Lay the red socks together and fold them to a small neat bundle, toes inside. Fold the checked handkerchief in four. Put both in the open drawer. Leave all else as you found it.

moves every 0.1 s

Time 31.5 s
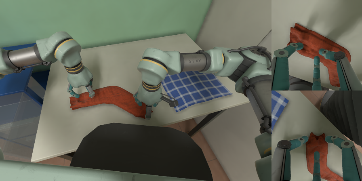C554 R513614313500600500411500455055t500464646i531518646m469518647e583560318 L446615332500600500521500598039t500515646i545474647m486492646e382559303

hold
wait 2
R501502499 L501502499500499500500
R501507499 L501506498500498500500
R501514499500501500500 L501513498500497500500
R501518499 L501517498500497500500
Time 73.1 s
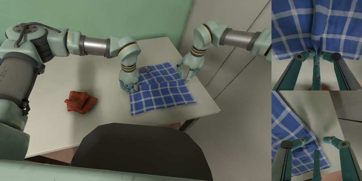C554 R567619363500600500571500429048t500467647i528516647m473515646e607545306 L494623343500600500571500429000t500508646i507495647m495496645e426550328

R497499499
hold
R497500499
R497500499
R497500499
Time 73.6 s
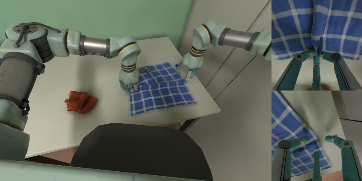C554 R566619363500600500571500429056t500464647i531518647m469518646e607545306 L494623343500600500571500429000t500508646i507495647m495496645e426550328

R497500499
R497500499
R497500499
R497500499
R497502499
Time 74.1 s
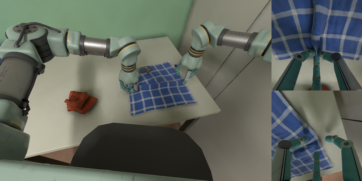C554 R565620363500600500571500429056t500464647i531518647m469518646e606545307 L494623343500600500571500429000t500508646i507495647m495496645e426550328

R498505499
R498509499
R499511499
R499511499
R500508499
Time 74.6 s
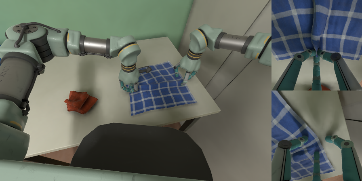C554 R565623363500600500571500429056t500464647i531518647m469518646e606547307 L494623343500600500571500429000t500508646i507495647m495496645e426550328

hold
hold
R500505499m500500501
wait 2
R499505498t500505500i496498500m504498501
hold
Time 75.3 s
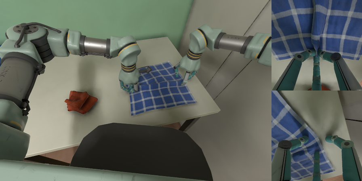C554 R565623363500600500571500429053t500466647i530518646m470517646e606548308 L494623344500600500571500429000t500508646i507495647m495496645e426550329

R498505498t500505500
R498505498t500505500i496498500m504498500
R498505498t500505500i496498500m503498500
R498505498t500505500i496498500m503497500
R498505497t500505500i497497500m503498501
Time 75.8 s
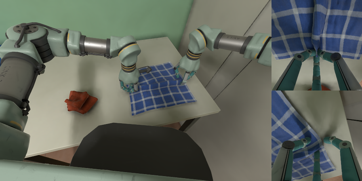C554 R564623363500600501571501429041t500474646i525515646m475515646e605548308 L494623344500600500571500429000t500508646i507495647m495496645e426550329

R497505497t500505500i497497500m503498501
Rt500505500i497498500m502498501
R498505498t500504501i497498501m502497501
R498504498t500504501i497498501m502497501
R498505497t500504501i497498501m502498501
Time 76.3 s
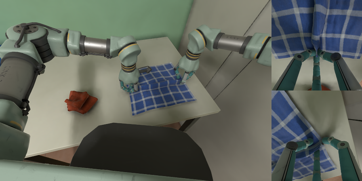C554 R563623363500600501571501429029t500481647i522513647m480512646e605548308 L494623344500600500571500429000t500508646i507495647m495496645e426550329

R497505497t500505500i496497500m503498501
Rt500506500i495497500m504498501
R497505497t500505500i495497500m504497500
Rt500505500i496498500m503497500
R498505497t500505500i496498500m503497500
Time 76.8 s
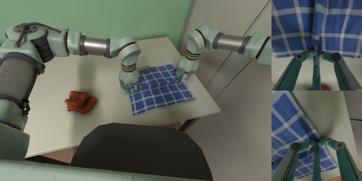C554 R562623363500600501571501429015t500489646i517510646m486508646e605548308 L494623344500600500571500429000t500508646i507495647m495496645e426550329

R498505497t500504500i496498500m503498500
R497505497t500504500i496498500
Rt500504501i496498501m503498501
Rt500504501
R498504497t500504500i496497500m503497500 L499500499
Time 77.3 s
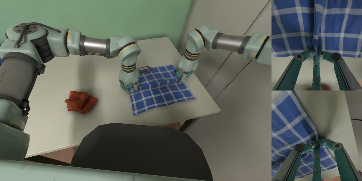C554 R562623363500600501571501429006t500495647i513508647m489508647e605547308 L494623344500600500571500429000t500508646i507495647m495496645e426550329

R499502497t500499500i495496500m500499500 L499497499
R499498496t500499499i494496499 L500493498
R500489494i494496499 L500486496
R501479492i493496499 L501478493
R502468487i493496499 L502470487
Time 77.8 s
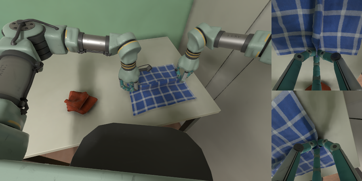C554 R562620361500600500571500429005t500492647i510505649m489507647e605546307 L494619342500600500571500429000t500508646i507495647m495496645e426547328

R503463483i494497498 L503466483
R504466482t500512493i484491489m514492492 L504468482
R503473485t500523486i472484477m526485481 L503475485
R502484490t500530479i464479465m532481471 L502485490
Ri465479467m531481472
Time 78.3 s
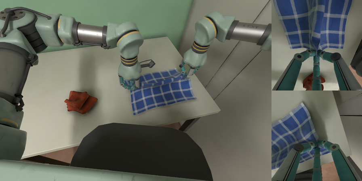C554 R563609356500600501571501429001t500494646i508506648m492506646e610539304 L495609337500600500571500429000t500508646i507495647m495496645e426541328

Rt500528480
hold
hold
hold
R498494494 L498494494
R496488488 L497488488
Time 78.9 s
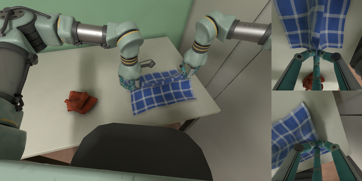C554 R563608355500600500571500429001t500494646i507506648m492506645e610538303 L495608336500600500571500429000t500508646i507495647m495496645e426540328

R493477477 L494477478
R491468468 L492468468
R489461460 L491461462
R488458458 L490458459
R489459461 L491459462
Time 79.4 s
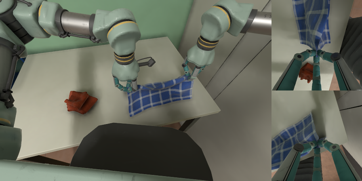C554 R560596342500600501571501429001t500494646i507506648m492506645e614531298 L492595324500600501571500429000t500508646i507495647m495496645e422533326

R490462467 L491462467
R492469477 L492469477t500473481
R492477487 L493477487
R492489501 L493490501
R492500513 L492501513
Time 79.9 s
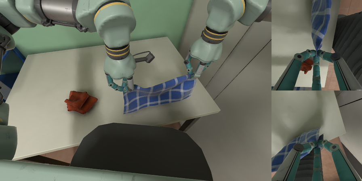C554 R556586336500600501571501429001t500494646i507506648m492506645e615525296 L489585317500600500571500429000t500508646i507495647m495496645e420525323

R492509524 L491510523
R492514530 L491514529
R491517533 L491517533
R490519534 L490519535
R490524536 L490525537
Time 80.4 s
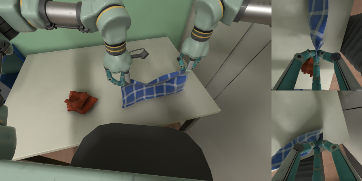C554 R553592348500600500571500429001t500494646i507506648m492506645e608528302 L486592329500600500571500429000t500508646i507495647m495496645e416529323

R490531537 L490531537
R490537538 L490537538
R490540539 L489540539
R490541539 L489542539
R490541538 L489542538
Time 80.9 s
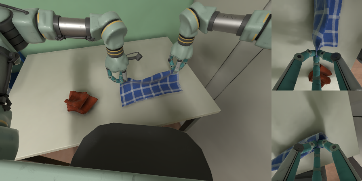C554 R549607364500600500571500429001t500494646i507506648m492506645e598537311 L482607345500600499571500429000t500508646i507495647m495496645e415537324

R490540536 L490539537
R491536534 L490535535
R493530531 L491529530
R495523526 L491523525
R496515519 L494515519
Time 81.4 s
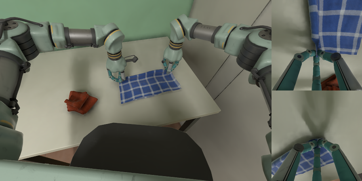C554 R546621377500600500571500429001t500494646i507506648m492506645e584547317 L478620358500600500571500429000t500508646i507495647m495496645e417546325

R498509512 L495509513
R499503506
hold
R500500500
hold
hold
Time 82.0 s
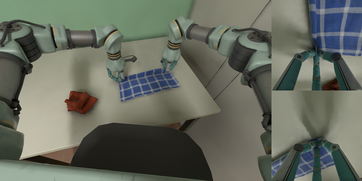C554 R545622380500600500571500429001t500494646i507506648m492506645e580549319 L477622361500600500571500429000t500508646i507495647m495496645e418548326

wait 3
L501499499
hold
hold
Rt500523484i470481472m527483477 Lt500477484i471518473m527517476
Rt500503494i489492488m509494491 Lt500496494i490507489m507506491
Rt500480500i514506498m486507500 Lt500519499i515493498m483491500
Rt500471501i523512500m477512502 Lt500526501i524488500m474486502
Rt500470501i527515501m473515503 Lt500528502i528485502m471484503
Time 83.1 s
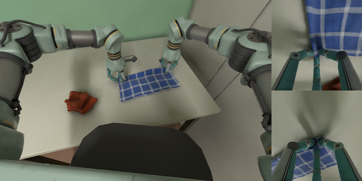C554 R545623380500600500571500429023t500478646i515509645m484510645e580550319 L477622361500600500571500429022t500522645i515491645m485491645e418548326

Rt500485501i516509502m484509502 L500498498t500514501i517491502m483490502
Rt500496500m494503500 Lt500504500i506496500m494496500
hold
Rt500502500i499500500m501499500 L500498499i499500500
Rt500501500
R500498498m501500500 L500497499
R500497498
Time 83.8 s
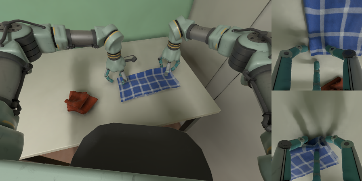C554 R545622380500600500571500429055t500464647i531518647m469518646e580549319 L477622361500600500571500429056t500536646i531482646m469482646e418547326

L500497499
R500496499 L500497499
R500493499 L500493499
R500486499 L500486499
R499480496500502500500 L502480500500499500500
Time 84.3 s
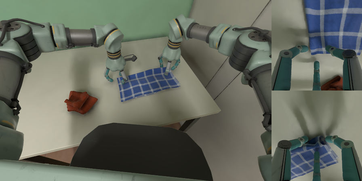C554 R545621380500600500571500429055t500464647i531518647m469518646e580548319 L477621361500600500571500429056t500536646i531482646m469482646e418546325

R497476492500507500500 L506475501500498500500e507492502
R492478485500515500500 L513478503500495500500e514493504
R487484476500525500500 L520484507500491500500e521497506
R482491469500533500500 L527491509500488500500e529500508
R480495464500539500500 L531496512500486500500e535503509
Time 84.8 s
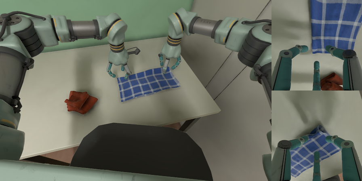C554 R543614375500600500557500418055t500464647i531518647m469518646e584544317 L481614362500600500575500434056t500536646i531482646m469482646e423543327

R478498462500542500500 L533498512500486500500e538506509
R478499461500544500500 L534499513500485500500
R477499461500544500500 L534499513501485500500
R477499461499544500500 L534499513501485500500
R477499461499544500500 L533499513501486500500
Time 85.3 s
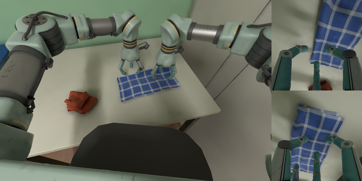C554 R533613359500600501497501400055t500464647i531518647m469518646e588544316 L496613369500600500588500452056t500536646i531482646m469482646e437545330

R477499461499544501500 L533499512500486500500
R477499461500543501500 L533499512500486500500
R478499463500542500500 L532499512500486500500
R481499468500537500500 L528499511501487500500
R485500474499529500500 L521499508501490500500
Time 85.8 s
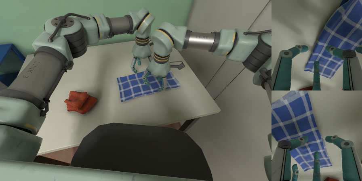C554 R524614344500600500443500418055t500464647i531518647m469518646e588548316 L509613374500600499595500470056t500536646i531482646m469482646e454546330

R490499483499519500500 L513499504
hold
L502499500500499500500
hold
hold
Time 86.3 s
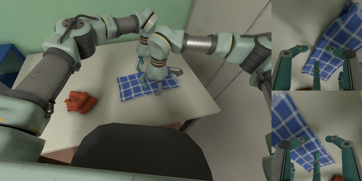C554 R522614340500600500430500428055t500464647i531518647m469518646e588550316 L512613376500600500597500475056t500536646i531482646m469482646e459547330

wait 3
L499498498
hold
hold
R500503499 L497503501500499500500
R500508498501499500500 L496508504
R501515498501498500500 L494516506500498500500
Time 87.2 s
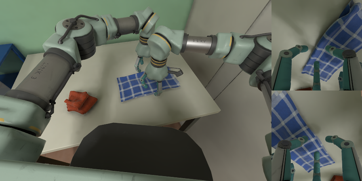C554 R522615340500600500430500428055t500464647i531518647m469518646e588551316 L512614376500600500597500476056t500536646i531482646m469482646e459547330

R501520498 L495521506
R501521498 L496522504
R500519498500499500500 L498519502
R500514499 L498514500
R500508499 L499508499
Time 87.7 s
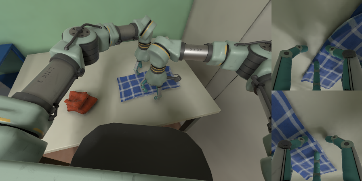C554 R522622340500600500432500427055t500464647i531518647m469518646e588556316 L511622378500600499597500477056t500536646i531482646m469482646e460553330

R500504499
L499502498m501501500
Lt500496499i495503499m505503499
Lt500493499i491506498m509506498
Lt500492498i491506497m509506497
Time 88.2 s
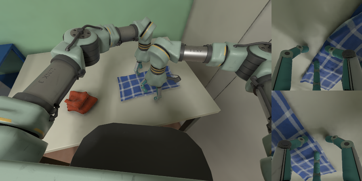C554 R522623341500600501432500427055t500464646i531518647m469518646e588556316 L511623379500600500597500477048t500533646i527484645m472484645e461553330

Ri500499500 Lt500495499i495503499m506503499
Rm499500501 Lt500497500
Lt500499501i501499502m499499502
Lt500500501i502499501m498499501
Rt500505500i496497500m503497501 Lt500492499i493504498m507504498
R500502500 L498501498t500482494i480511491m520511491
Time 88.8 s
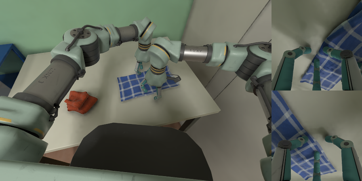C554 R522623341500600501432500427052t500466647i529517647m471517646e588556316 L511623379500600500597500477033t500526645i520488644m480488644e461553330

R499502500i495498500m504497500 Lt500473488i470517481m530517481
R499503500t500505500i495498500m504497500 L499500497t500476488i474515482m526515482
R499503500t500505500i495498500m504497500 Lt500484492i483510489m517510489
R500502500i496497500 L500498496t500489495i483507491m516507491
R500502501t500504500i496497500m503498500 Lt500488494i483508490m517508491
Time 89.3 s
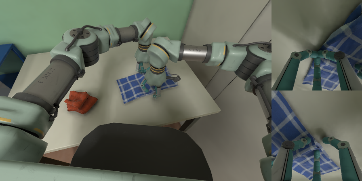C554 R522623341500600501432500427038t500473646i523513647m476514646e588556316 L511624378500600500597500477000t500509640i505499638m495499638e460554330

Rt500504500i496497500m503498500 L500499496t500484492i479510487m520510488
R499502501t500504501i496498500m503498501 Lt500481491i478511485m522511486
Rt500504501i496498500 L500499496t500499505i508493507m492493508
R499502500t500504501i496498500m503498501 Lt500496504i504495506m495495507
Rt500505500i496497500m503497500 Lt500496503i503497505m497497505
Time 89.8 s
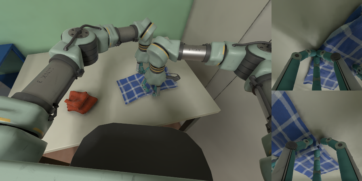C554 R522623342500600501432500427026t500480647i517510647m481512646e587556317 L511623377500600500597500477002t500506646i509494645m491494646e460553330

Rt500505500i496497500m504497500 Lt500495501m500501502
R500499499500500500500t500505500i496497500m504497500 L499499499500500500500t500495501i497502501m503503501
Rt500504500i495498500 L499500499t500496500i496503500m504503500
Rt500504500i495498500m503498500 Li495504500m505504500
Rt500505500i495498500m504498500 Li494505499m506504499
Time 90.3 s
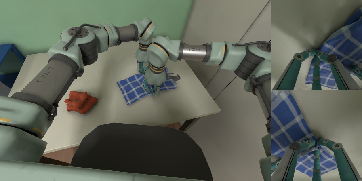C554 R522623342500600501432501427013t500487646i511507647m486509646e587556316 L511622377500600500597500477000t500504648i508494649m492495648e459553330

Ri495497499m504498500 Li493506498m507505498
Rt500504500i495497499m504498500 Lt500495497i493506497m507505497
Rt500505500i495497500m504497500 Lt500483491i481512487m519511487
Rt500505500i495497500m504497500 Lt500473482i470518474m530518474
Ri494496499m505497500 Lt500468476i464522464m536521465
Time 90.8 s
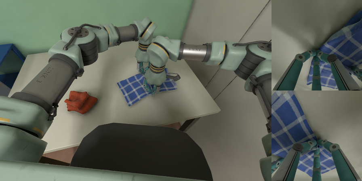C554 R522622342500600501432501427006t500490648i508506649m489507648e587556316 L511622377500600500597500477000t500503648i505495648m494495648e459553330

Rt500501499i497498498m506497499
Rm507496499 L499500499t500470477i466522466m534521466
Rt500509495i489493493m509494494 L499497499t500484487i478515479m523515479
Rt500520489i475486483m521487484 L499492499t500509497i504500495m497500495
Rt500530481i465480470m530482472 L499486498t500529500i523489499m477488499
Rt500532479i463478466m532480470 L499482498t500525500i525486500m475486500
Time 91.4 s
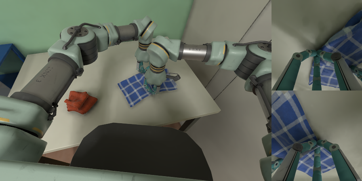C554 R522622342500600501432500427002t500491647i507505648m494506646e587556316 L511621377500600500597500477007t500512646i510495644m491495644e459552330

Rt500531479 L499484497t500523501i521488502
Rm528480472 L499490497
L499495496
L499498496
L498499496
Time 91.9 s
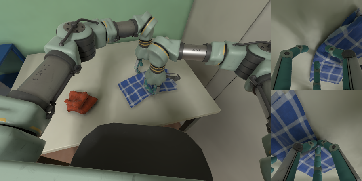C554 R522623342500600501432500427000t500491647i507505648m496506645e587556316 L511617376500600500597500477054t500535647i530483646m469482646e458549330

L498500496
hold
L499500496
L499500496
L499500496
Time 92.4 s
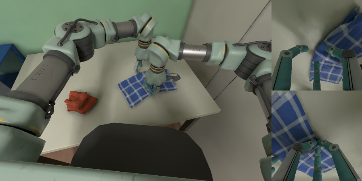C554 R522623342500600501432501427000t500491647i507505648m496506645e587556316 L511618376500600500597500477055t500535647i530483646m469482646e457549330

L498500496
L499502497
L499505497
L499509498
L499512498
